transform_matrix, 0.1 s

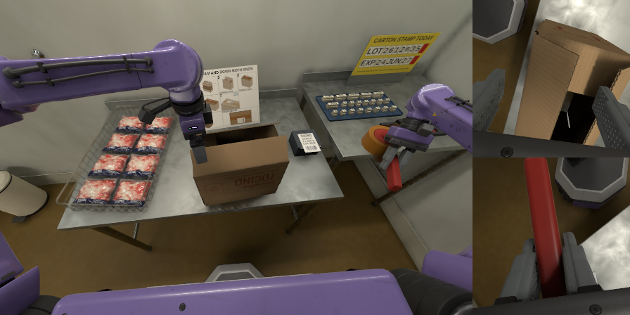R 409 -526 242, -52 26 -82, 45 89 0, 26. L 448 75 358, 0 0 -100, 98 19 0, 94. Base. Head -4 54. Camera 128 -5 732, 58 -4 -81, -7 -100 0
right matrix: -0.731 0.446 -0.517 0.409 0.365 0.895 0.256 -0.526 0.577 -0.001 -0.817 0.242; gripper: 0.026
left matrix: -0.194 0.981 -0.004 0.448 0.981 0.194 0.002 0.075 0.003 -0.003 -1.000 0.358; gripper: 0.094
base: 0.000 0.000 0.000
head: -0.069 0.944

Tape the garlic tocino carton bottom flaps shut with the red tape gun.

right matrix: -0.738 0.446 -0.506 0.406 0.366 0.895 0.255 -0.526 0.566 0.003 -0.824 0.244; gripper: 0.000
left matrix: -0.194 0.981 0.000 0.445 0.981 0.194 0.002 0.075 0.002 0.001 -1.000 0.359
base: 0.026 0.000 -0.010
